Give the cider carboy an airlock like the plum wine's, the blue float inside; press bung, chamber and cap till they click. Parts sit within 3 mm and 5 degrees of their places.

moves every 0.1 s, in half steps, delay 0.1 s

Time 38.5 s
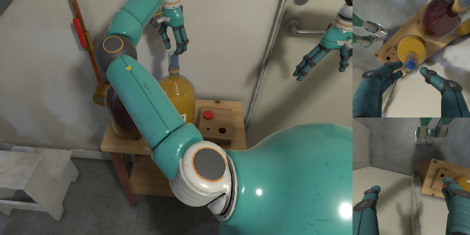C549 R609623407500600500402500480126t500425646i512574647m488574647e663549358 L493621436501600498434502575040t500529646i512472647m488472647e463584373

Lt500527500i500473500m500472500
Lt500525500i500472500m500471500
Lt500526500i500474500m500474500
Li500482499m500482499
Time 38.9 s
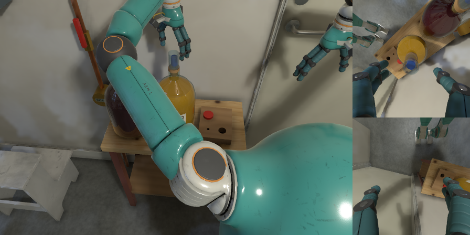C549 R609623407500600500402500480126t500425646i512574647m488574647e663549358 L493621436501600498434502575103t500560646i512440648m488440648e463584373

Li500490499
Lt500504499
hold
L507500492
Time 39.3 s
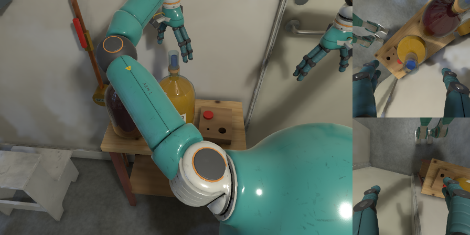C549 R609623407500600500402500480126t500425646i512574647m488574647e663549358 L493621436501600498434502575126t500574646i512426647m488426647e463584373

L517498480
L527496469e488490485
L537494460502500501500
L541492453
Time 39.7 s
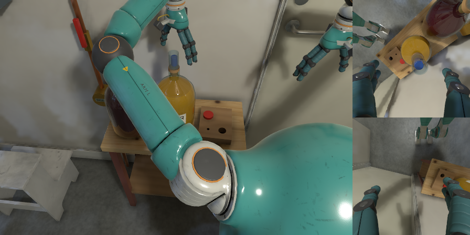C549 R609623407500600500402500480126t500425646i512574647m488574647e663549358 L497621431501600498434502575126t500575645i512426647m488426647e462583371

L544492451
L531506464500500500500
L516524482
L506528494500500500500
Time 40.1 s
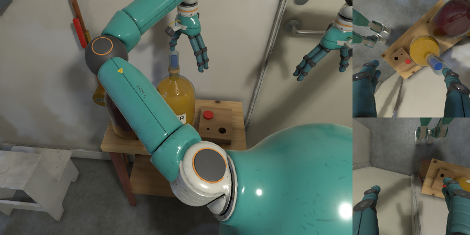C549 R609623407500600500402500480126t500425646i512574647m488574647e663549358 L505621422500600500434500575126t500575645i512426647m488426647e459582368

L501522498
L498516499
L500512500500500500500
L500508500
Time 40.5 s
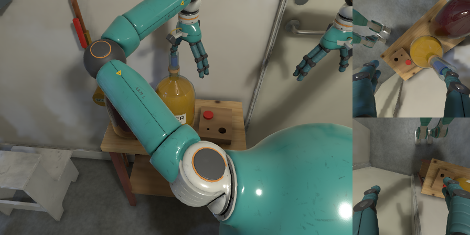C549 R609623407500600500402500480126t500425646i512574647m488574647e664549358 L505626422500600500434500575126t500575645i512426647m488426647e458584368

hold
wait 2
L498500499
L496500499
hold
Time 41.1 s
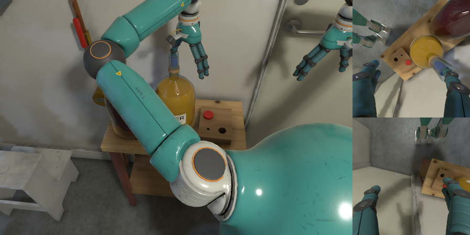C549 R609623407500600500402500480126t500425646i512574647m488574647e664549358 L505626422500600500434500575126t500575645i512426647m488426647e457584368

hold
L500496500
L500488500
L500478500
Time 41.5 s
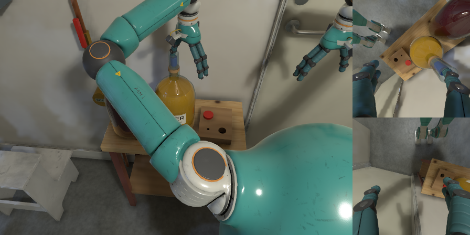C549 R609623407500600500402500480126t500425646i512574647m488574647e663549358 L505626422500600500434500575126t500575645i512426647m488426647e457584368

L502474501
L502476501
L502480501
L500486500
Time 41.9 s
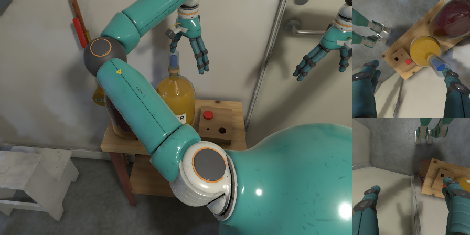C549 R609623407500600500402500480126t500425646i512574647m488574647e663549358 L505621422500600500434500575126t500575645i512426647m488426647e458582368

L500494500
hold
hold
hold
L511498506500498500500t500494500i500506500m500505500
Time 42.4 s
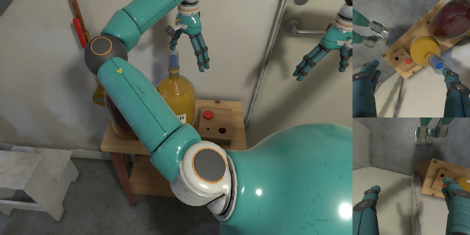C549 R609623407500600500402500480126t500425646i512574647m488574647e663549358 L505619422500600500434500575126t500575645i512426647m488426647e459581368

L523496514500496500500t500487500i500512500m500512500
L535498520500496500500t500488500i500512500
L546506526500496500500t500490500i500511500m500510500
L551524532500496500500t500493500i500511500m500510500
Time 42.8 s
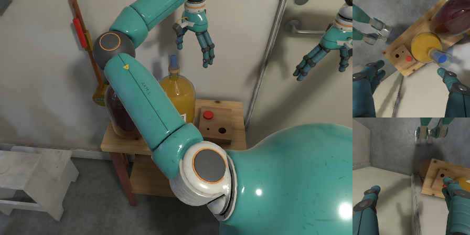C549 R609623407500600500402500480126t500425646i512574647m488574647e663549358 L511619425500600500432500573108t500563646i512438647m488438647e463581371

L551542532500496500500t500495500i500511500m500511500
L545560530500496500500t500495500i500511500m500510500
L540572526502496501500t500494500i500511500m500510500
L533578522502496501500t500493500i500511500m500511500
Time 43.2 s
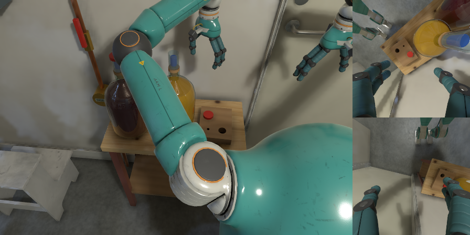C549 R609623407500600500402500480126t500425646i512574647m488574647e663549358 L522629432500600500430500571089t500556646i512450647m488449647e472584378

L526582517500496500500t500492500i500511500m500511500
L520582515501496498500t500491500i500510500m500511500
L519584513501496498500t500491500i500505500m500505500e510536514
L519584513500496500500t500491500i500504500m500505500e515534513
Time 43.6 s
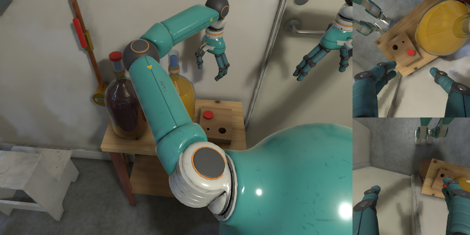C549 R609623407500600500402500480126t500425646i512574647m488574647e663549358 L527648436500600500427500569068t500547646i512463647m488462647e475593383

L517584512500496500500t500492500
L514584509502496501500t500501499i500503499m500504499
L508586507502496501500t500497499i500505499m500505499
L503586503501496498500t500499500i500501500m500501500
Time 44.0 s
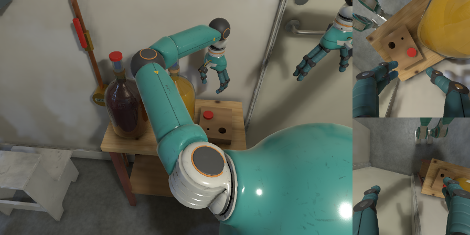C549 R609623407500600500402500480126t500425646i512574647m488574647e663549358 L531667438499600500425500567058t500541646i512466647m488466647e478602385

L498586499501496498500t500494500i500502500m500502500
L495582496500496500500t500497500i500497500m500498500
L491576495500494500500i500498500m500498500
L492566497
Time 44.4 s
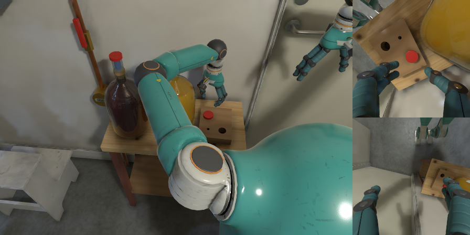C549 R609623407500600500402500480126t500425646i512574647m488574647e663549358 L530685437500600499423500564053t500537645i512466646m488467647e479612386

L496556499502496501500
L498542499
L498530499
hold
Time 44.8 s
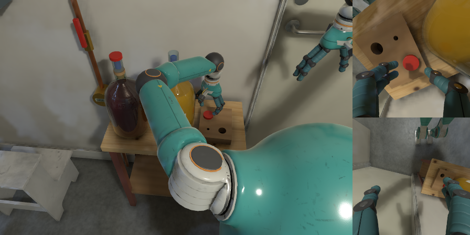C549 R609623407500600500402500480126t500425646i512574647m488574647e663549358 L529696437500600500422500562054t500536645i512465646m488465647e479619386

L500504500
hold
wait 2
L502510501
L502522501
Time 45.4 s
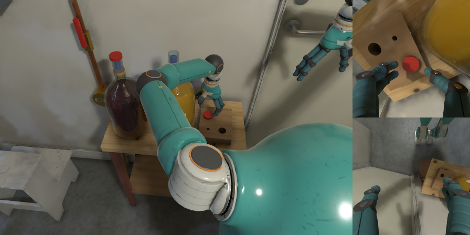C549 R609623407500600500402500480126t500425646i512574647m488574647e663549358 L529698437500600500422500562054t500536645i512465646m488465647e479620386

L500530500
L500532500
L500526500
L500514500
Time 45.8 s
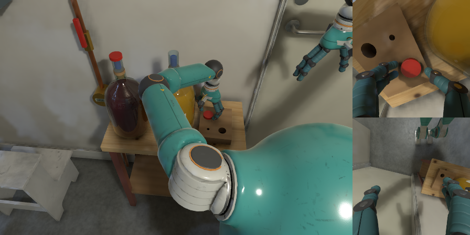C549 R609623407500600500402500480126t500425646i512574647m488574647e663549358 L529704437500600500422500562054t500536645i512465646m488465647e481623386

hold
L500502500
Lt500496500i500504500m500504500
Lt500495500i500505500m500505500
Lm500505500
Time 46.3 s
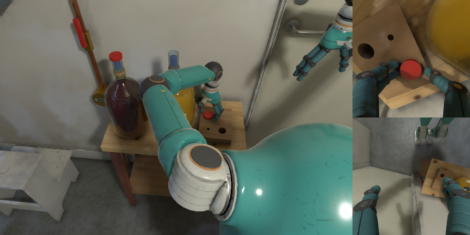C549 R609623407500600500402500480126t500425646i512574647m488574647e663549358 L529706437500600500422500562051t500535645i512467646m488467647e481624386

Lt500495500i500505500m500505500
Lt500495500i500505500m500505500
Lt500495500i500505500m500505500
Lt500501500i500505500m500501500
Lt500496499i500502499m500503499
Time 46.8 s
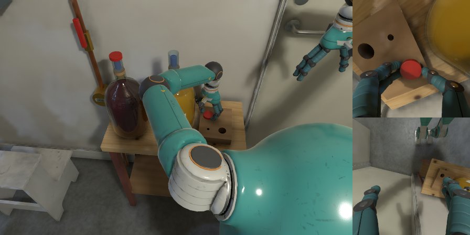C549 R609623407500600500402500480126t500425646i512574647m488574647e663549358 L529706437500600500422500562040t500530646i512472647m488472647e481624386

Lt500492498i500504499m500506499
Lt500487497i500506498m500508498
Li500507498
Li500508498m500509498
hold
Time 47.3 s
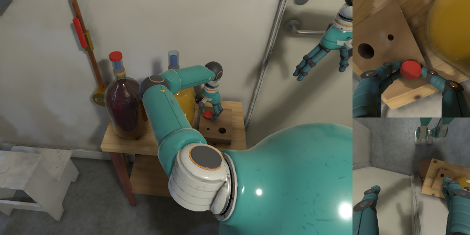C549 R609623407500600500402500480126t500425646i512574647m488574647e663549358 L529706437500600500422500562038t500528645i512473646m488473647e481624386

hold
L500488500
L500474500
L499452502
L499430504
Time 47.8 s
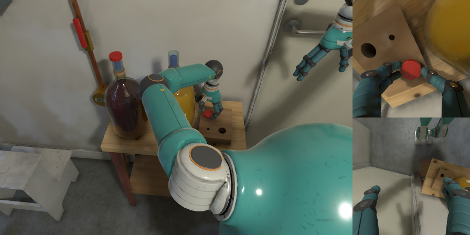C549 R609623407500600500402500480126t500425646i512574647m488574647e663549358 L529703437500600500422500562038t500528645i512473646m488473647e480623386

L499410508498502499500
L499398510498504499500
L494394511500506500500
L489394509500506500500
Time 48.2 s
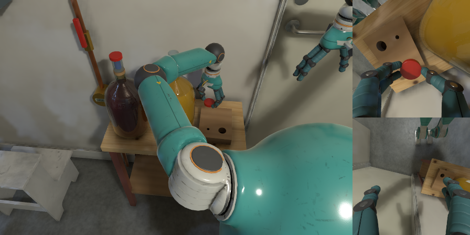C549 R609623407500600500402500480126t500425646i512574647m488574647e663549358 L529684439500600500423500563038t500528645i512473646m488473647e479613386

L481396506500506500500
L478396503e491440491
L474396502498504499500
L472396501500506500500
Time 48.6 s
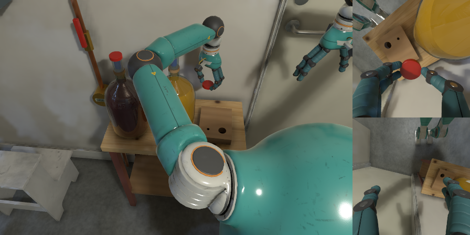C549 R609623407500600500402500480126t500425646i512574647m488574647e663549358 L525661440500600500425500566038t500528645i512473646m488473647e476600384

L471398499502506501500
L467398497504504501500
L460402495506504500500
L452404492511506499500
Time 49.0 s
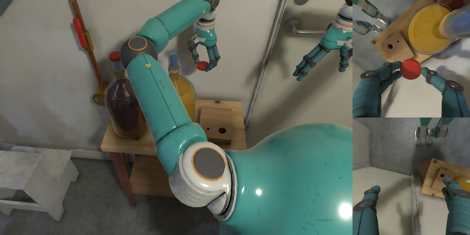C549 R609623407500600500402500480126t500425646i512574647m488574647e664549358 L519638440500600502428499569038t500528645i512473646m488473647e474589381

L440416490509506499500
L428430489506506500500
L422458487499504502500
L429486487493504502500
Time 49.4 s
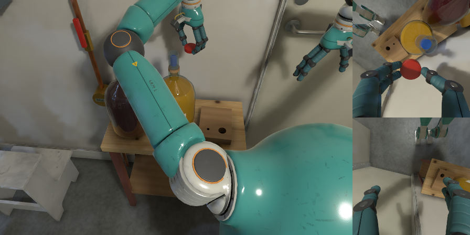C549 R609623407500600500402500480126t500425646i512574647m488574647e664549358 L505619439501600509431495572038t500528645i512473646m488473647e466582374

L446500490491506501500
L464506494493504502500
L482506496496502501500
hold
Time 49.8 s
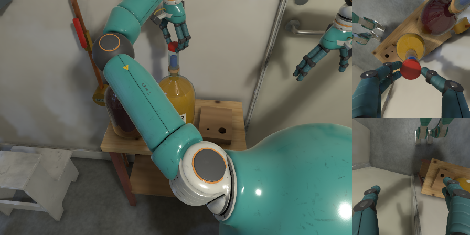C549 R609623407500600500402500480126t500425646i512574647m488574647e664549358 L493617436500600503433498575038t500528645i512473646m488473647e462582371

hold
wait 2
L502508501497500501500
L501514503496500501500
L501514503
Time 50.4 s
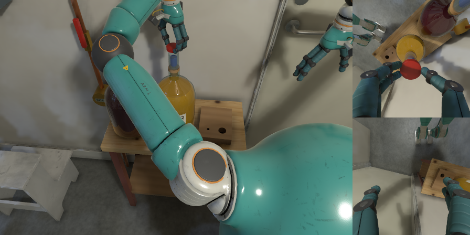C549 R609623407500600500402500480126t500425646i512574647m488574647e664549358 L493618436500600502434499575038t500528645i512473646m488473647e462582371

L502512501496500499500
L500512500
L500514500
L500514500
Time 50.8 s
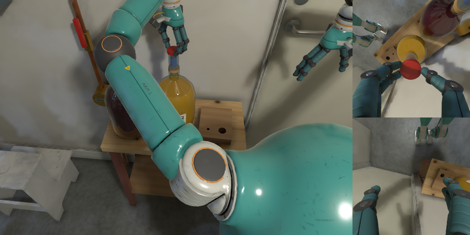C549 R609623407500600500402500480126t500425646i512574647m488574647e664549358 L493621436501600499434501575038t500528645i512473646m488473647e463584372

L500510500
L500506500
hold
hold
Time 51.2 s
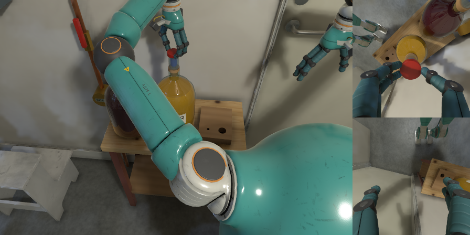C549 R609623407500600500402500480126t500425646i512574647m488574647e664549358 L493623436501600499434501575038t500528645i512473646m488473647e462585372

Lt500492498i500506499m500507498
Lt500497500i500502500m500502500
Lt500501500i500499500m500499500
Lt500502500i500498500m500498500
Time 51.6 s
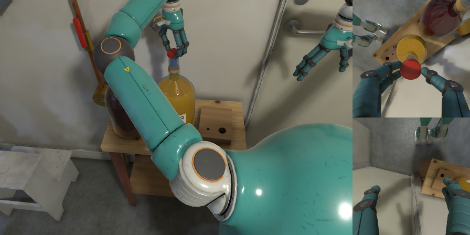C549 R609623407500600500402500480126t500425646i512574647m488574647e664549358 L493623436501600499434501575039t500529645i512473646m488473647e462585372

Lt500503500i500497500m500497500
Lt500503500i500497500m500497500
hold
Li500498500m500498500
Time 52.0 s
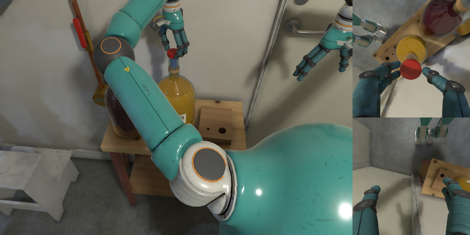C549 R609623407500600500402500480126t500425646i512574647m488574647e664549358 L493623436501600499434501575046t500533646i512469647m488469647e462585372

L500498500
L497484501504500501500
L497472501508500501500i500499500
L497480501
L498494499
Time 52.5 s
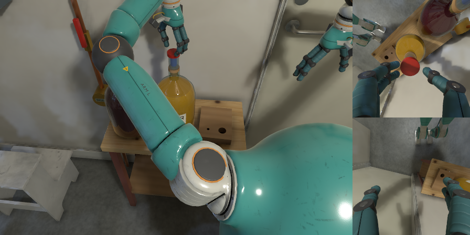C549 R609623407500600500402500480126t500425646i512574647m488574647e664549358 L492620436500600503434498575047t500533646i512468647m488468647e462583371

hold
Lt500496500i500504500m500504500
Lt500488500i500512500m500512500
Lt500488500i500512500m500512500
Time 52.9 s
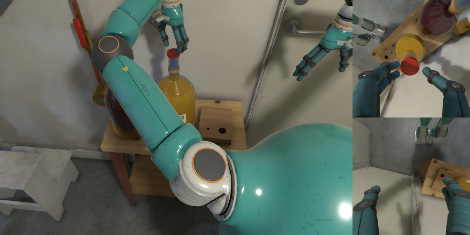C549 R609623407500600500402500480126t500425646i512574647m488574647e664549358 L492619436501600503434498575044t500531646i512470647m488470647e461583371

Lt500488500i500512500m500512500
Lt500496499i500503499m500504499
Lt500483494i500513496m500513496
Lt500497500i500503500m500502500
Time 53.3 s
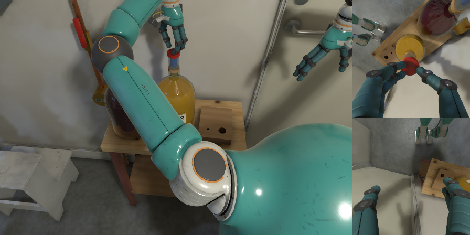C549 R609623407500600500402500480126t500425646i512574647m488574647e664549358 L492619436501600503434498575020t500519645i512481646m488482646e461583371

Lt500486494i500511496m500511496
Lt500504503i500499502m500499502
Lt500494498i500505499m500506499
Lt500486494i500511496m500512496
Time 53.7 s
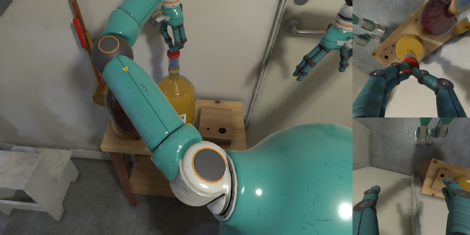C549 R609623407500600500402500480126t500425646i512574647m488574647e664549358 L492619436501600503434498575004t500510643i512488645m488489645e461583371

L499504502497500501500t500505502i500498501m500497501
L499506502493500502500
L502508501m500492503
L502508501
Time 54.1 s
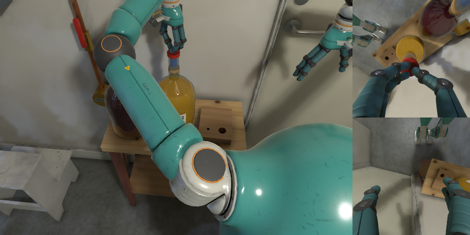C549 R609623407500600500402500480126t500425646i512574647m488574647e664549358 L492620437500600500434500575007t500512644i512488645m488488646e463583372

Li500498501
hold
Lm500499501
Lt500502501m500498501
L500506500
L500514500
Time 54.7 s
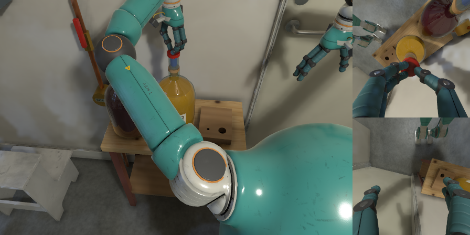C549 R609623407500600500402500480126t500425646i512574647m488574647e664549358 L492621436500600500434500575011t500514645i512486646m488487646e463583372

L498522499t500502501
L497532501
L497538501t500502501i500498501m500497501
L497538501t500502501m500496502
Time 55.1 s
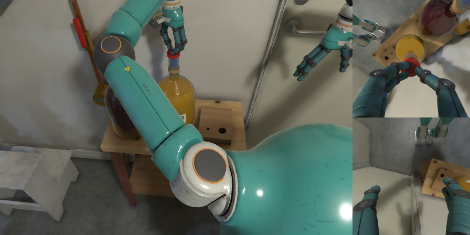C549 R609623406500600500402500480126t500425646i512574647m488574647e663549358 L493621436500600501434499575011t500515645i512487645m488488646e462584372

Li500497502
Lt500501501m500497502
Lt500496499i500501500m500501500
L497534503t500491497i500504499m500505499
L497520503t500489496i500506498m500507498
L497506501t500489496
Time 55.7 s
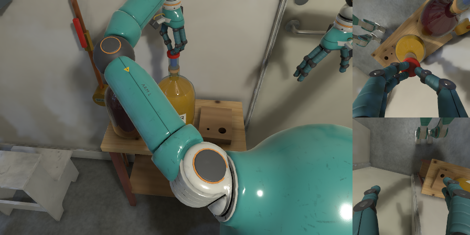C549 R609623406500600500402500480126t500425646i512574647m488574647e663549358 L493621436500600502434498575010t500515645i512488645m488488645e462584372

L497494501501500498500t500497499i500501500m500501500
L497486501507500498500t500507503i500494502m500493502
L501486498t500521504i500482503m500480503
Lt500526503i500476502m500475502
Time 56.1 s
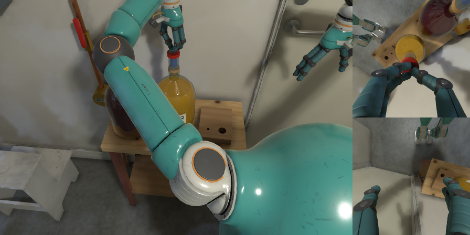C549 R609623407500600500402500480126t500425646i512574647m488574647e664549358 L492620437500600502434498575000t500508642i512491644m488492644e462583371

hold
hold
Li500495500
hold
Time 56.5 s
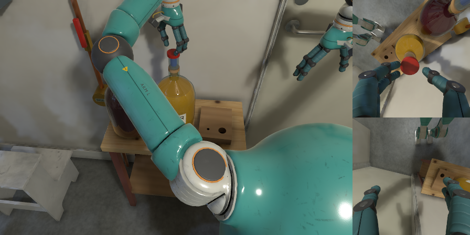C549 R609623407500600500402500480126t500425646i512574647m488574647e664549358 L492619436500600503434498575047t500533645i512469646m488468646e461583371

hold
L500504500
L502512501497500501500
L503520499496500501500
L501520498496500501500
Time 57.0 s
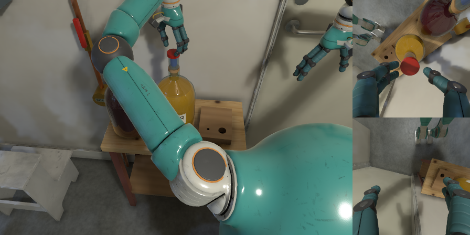C549 R609623407500600500402500480126t500425646i512574647m488574647e664549358 L492620436500600502434498575050t500534645i512467646m488467646e462583371

L500518500
L500512500498500499500
L500508500
hold
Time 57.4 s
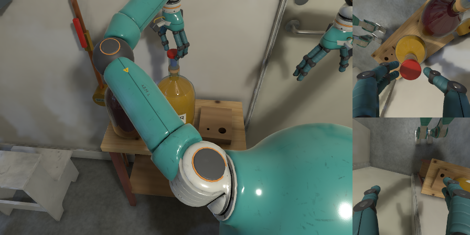C549 R609623407500600500402500480126t500425646i512574647m488574647e664549358 L493624436500600500434500575050t500534645i512467646m488467646e461585372

hold
Lt500496500i500504500m500504500
Lt500495500i500505500m500505500
hold
Lt500495500i500505500m500505500
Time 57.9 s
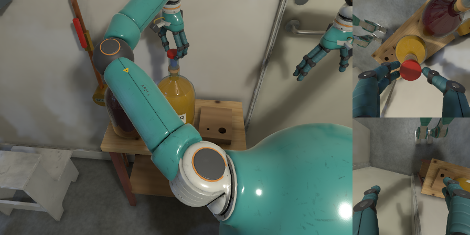C549 R609623407500600500402500480126t500425646i512574647m488574647e664549358 L493624436500600500434500575043t500531645i512470646m488470646e461585372

Lt500495500i500505500m500505500
Lt500501500i500501500m500499500
Lt500496499i500503499m500503499
Lt500490497i500506498m500507498
Lt500486496i500509498m500511498
Li500509498m500510498
Lt500487497i500510498m500511498
hold
hold
L500496500
L500494500
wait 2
Lt500494498i500505499m500505499
Lt500500499i500501500m500501500
Lt500502500i500499500m500499500
